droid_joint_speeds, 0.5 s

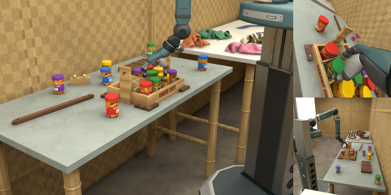R joints 30 61 119 -37 -1, 474 -224 103, 0 -1 -100, 87 -49 1, 61, tips 15 9 124, 21 85 125, 4 85 125. Torso joints 829. Base. Camera 1158 1019 572, -43 -83 -37, -89 46 -1

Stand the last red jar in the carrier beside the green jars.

[-0.13, -0.41, 0.04, 0.37, -0.08, 0.36, 0.000, 0.000, 0.000, 0.000, 0.000, 0.000, 0.000, 0.000, 0.000, 0.000, 0.000, 0.000, 0.000]
